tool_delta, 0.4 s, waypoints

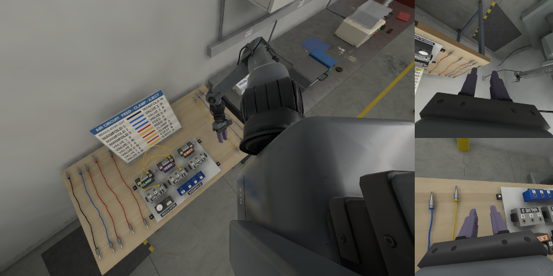R 97 857 350, 19 74 -65, -71 -36 -61, 31. L -155 750 -327, -68 73 5, -24 -16 -96, 31. Base. Head -87 67. Camera 965, 0 92 39, 100 0 0

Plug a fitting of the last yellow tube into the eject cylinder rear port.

R500422519525516533500 L500500500 B500500500
